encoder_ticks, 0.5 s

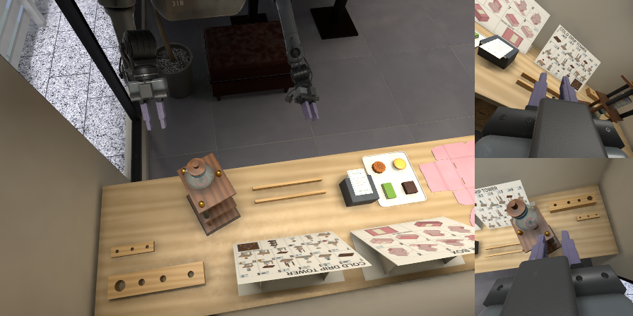R joints 10 7 -15 142 -11 -107 26, 464 -172 516, 71 0 -71, 0 -100 0, 28. L joints -47 14 11 110 1 18 45, 341 382 251, 99 2 -13, 7 -89 45, 26. Torso joints 617. Base. Camera 903 -9 1164, -42 7 -90, 15 99 0
2163,2124,1882,3662,1928,834,2343,28,1512,2209,2176,3302,2061,2250,2562,26,617,0,0,2048

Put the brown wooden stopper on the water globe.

done
